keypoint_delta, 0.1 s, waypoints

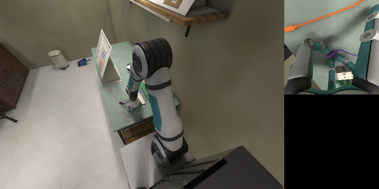R -65 775 463, 1 100 0, 66 0 75, 26, tips 0 -21 132, 113 -37 129, 12 17 132, -12 17 132, -112 -36 129. Base. Head -25 51. Camera 780, 0 78 63, 100 0 0

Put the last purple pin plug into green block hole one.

R501508499506500508494500495t500505500i500500500m497497500r502496500l500499499 B500499500 E501500
